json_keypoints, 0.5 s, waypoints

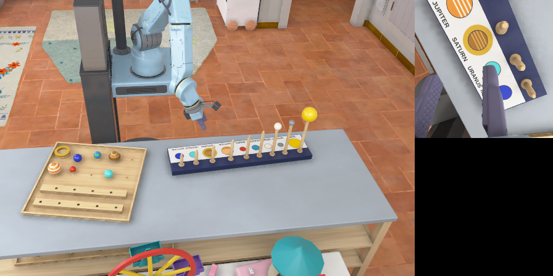R 253 -458 182, 41 -9 -91, -20 -98 1, 44. Camera 27 -1695 1199, 15 75 -65, 99 -15 5
{"arm": {"points": [203.4, -446.5, 290.7, 259.5, -426.5, 181.7, 246.5, -489.1, 182.3]}}

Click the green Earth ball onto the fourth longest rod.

{"arm": {"points": [8.4, -433.1, 253.5, 64.4, -413.0, 144.5, 51.4, -475.6, 145.0]}}
